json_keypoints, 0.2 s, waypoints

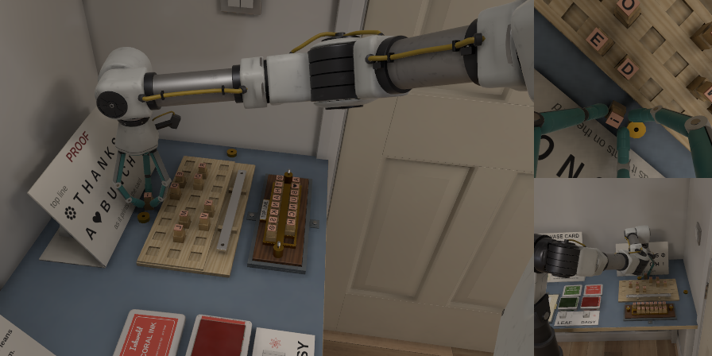R 684 -232 32, 0 0 -100, -59 81 0, 23, tips 0 -27 200, 11 7 199, -11 7 199. Base. Camera 138 265 691, 36 -68 -64, -86 -50 5
{"arm": {"points": [684.2, -232.4, 152.2, 696.8, -249.5, 32.2, 671.3, -215.0, 32.3], "thumb": [0.0, -26.7, 199.8], "index": [11.4, 6.9, 199.5], "middle": [-11.4, 7.1, 199.4]}, "base": [0.0, 0.0, 0.000]}

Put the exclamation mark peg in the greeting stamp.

{"arm": {"points": [684.2, -232.7, 153.1, 690.0, -240.6, 33.1, 678.2, -224.5, 33.2], "thumb": [0.0, -17.8, 199.8], "index": [5.4, 2.9, 199.5], "middle": [-5.4, 3.1, 199.4]}, "base": [0.2, 0.1, 0.000]}
